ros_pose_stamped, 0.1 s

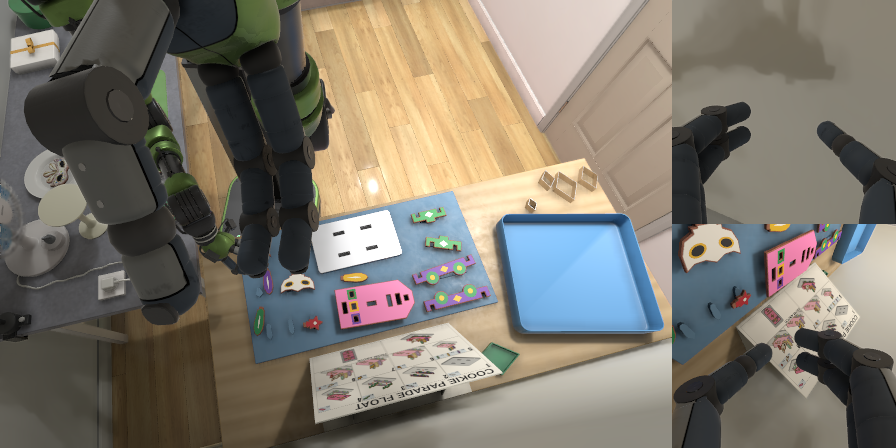R 537 193 230, 30 80 -52, -28 60 75, 19, tips 0 -19 146, 12 17 146, -12 17 146. L 750 375 1023, 89 21 -41, 45 -24 86, 57, tips 0 38 145, 12 -36 147, -12 -36 147. Base. Camera 797 424 1172, -39 -4 -92, -8 100 -1
right_pose: {position: {x: 0.5371, y: 0.1932, z: 0.2303}, orientation: {x: -0.058, y: 0.870, z: 0.444, w: 0.205}}
right_gripper: {position: 0.0193}
right_thumb: {thumb_x: 0.0000, thumb_y: -0.0189, thumb_z: 0.1457}
right_index: {index_x: 0.0115, index_y: 0.0175, index_z: 0.1464}
right_middle: {middle_x: -0.0115, middle_y: 0.0175, middle_z: 0.1464}
left_pose: {position: {x: 0.7496, y: 0.3753, z: 1.0231}, orientation: {x: 0.627, y: 0.560, z: 0.476, w: 0.260}}
left_gripper: {position: 0.0567}
left_thumb: {thumb_x: 0.0000, thumb_y: 0.0376, thumb_z: 0.1455}
left_index: {index_x: 0.0115, index_y: -0.0363, index_z: 0.1466}
left_middle: {middle_x: -0.0115, middle_y: -0.0363, middle_z: 0.1466}
base: {forward: 0.0000, left: 0.0000, turn_left: 0.000}

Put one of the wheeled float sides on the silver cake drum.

right_pose: {position: {x: 0.5361, y: 0.2036, z: 0.2383}, orientation: {x: -0.171, y: 0.873, z: 0.406, w: 0.211}}
right_gripper: {position: 0.0198}
right_thumb: {thumb_x: 0.0000, thumb_y: -0.0192, thumb_z: 0.1458}
right_index: {index_x: 0.0115, index_y: 0.0178, index_z: 0.1465}
right_middle: {middle_x: -0.0115, middle_y: 0.0178, middle_z: 0.1465}
left_pose: {position: {x: 0.7532, y: 0.3868, z: 1.0946}, orientation: {x: 0.589, y: 0.570, z: 0.503, w: 0.275}}
left_gripper: {position: 0.0569}
left_thumb: {thumb_x: 0.0000, thumb_y: 0.0374, thumb_z: 0.1455}
left_index: {index_x: 0.0115, index_y: -0.0366, index_z: 0.1467}
left_middle: {middle_x: -0.0115, middle_y: -0.0366, middle_z: 0.1467}
